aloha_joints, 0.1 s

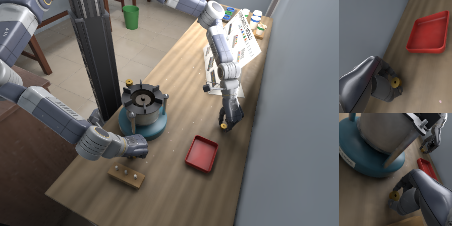R joints 29 69 -95 54 113 -62 -80, 548 -102 15, 1 0 -100, -4 100 0, 10, tips 16 29 124, 15 64 125, 6 45 63, -10 43 56, -22 42 51. L joints 49 70 -99 65 67 -37 12, 626 279 20, 0 0 -100, -98 22 0, 10, tips 15 -30 124, 15 -65 125, 7 -45 63, -10 -43 56, -22 -42 51. Torso joints 587. Base. Camera 847 -221 649, -48 41 -77, 55 83 10
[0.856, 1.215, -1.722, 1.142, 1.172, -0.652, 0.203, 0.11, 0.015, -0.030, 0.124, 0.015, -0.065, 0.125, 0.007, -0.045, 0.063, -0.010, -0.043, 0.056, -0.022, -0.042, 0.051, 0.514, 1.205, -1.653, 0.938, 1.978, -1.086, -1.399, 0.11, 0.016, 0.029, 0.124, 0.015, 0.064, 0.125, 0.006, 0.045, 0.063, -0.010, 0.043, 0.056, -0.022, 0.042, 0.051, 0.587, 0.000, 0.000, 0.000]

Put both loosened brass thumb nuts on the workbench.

[0.850, 1.215, -1.740, 1.132, 1.176, -0.633, 0.208, 0.00, 0.017, -0.047, 0.119, 0.018, -0.049, 0.120, 0.007, -0.045, 0.063, -0.010, -0.043, 0.056, -0.021, -0.042, 0.051, 0.514, 1.204, -1.653, 0.937, 1.978, -1.086, -1.399, 0.00, 0.017, 0.049, 0.117, 0.018, 0.046, 0.119, 0.006, 0.044, 0.063, -0.010, 0.044, 0.055, -0.022, 0.042, 0.051, 0.587, 0.000, 0.000, 0.000]
